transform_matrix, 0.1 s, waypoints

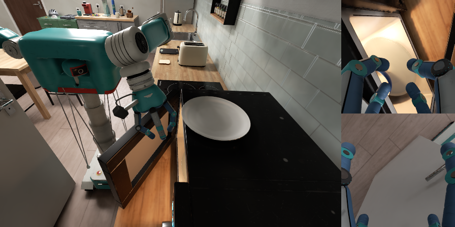R 326 -600 1258, 0 0 -100, 0 100 0, 126, tips 0 -73 123, 72 0 123, 0 72 123, -72 0 123. L 584 499 1211, 25 34 -91, 32 -91 -25, 34, tips 0 24 123, 24 0 123, 0 -24 123, -24 0 123. Camera 871 514 1510, -77 2 -64, -1 100 4
right matrix: -1.000 0.001 0.000 0.326 0.001 1.000 0.000 -0.600 0.000 0.000 -1.000 1.258; gripper: 0.126; thumb: 0.000 -0.073 0.123; index: 0.072 0.000 0.123; middle: 0.000 0.072 0.123; ring: -0.072 0.000 0.123
left matrix: 0.913 0.324 0.246 0.584 0.231 -0.911 0.340 0.499 0.335 -0.254 -0.907 1.211; gripper: 0.034; thumb: 0.000 0.024 0.123; index: 0.024 0.000 0.123; middle: 0.000 -0.024 0.123; ring: -0.024 0.000 0.123

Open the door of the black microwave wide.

left matrix: 0.919 0.325 0.224 0.572 0.249 -0.917 0.312 0.500 0.307 -0.231 -0.923 1.175; gripper: 0.035; middle: 0.000 -0.023 0.123
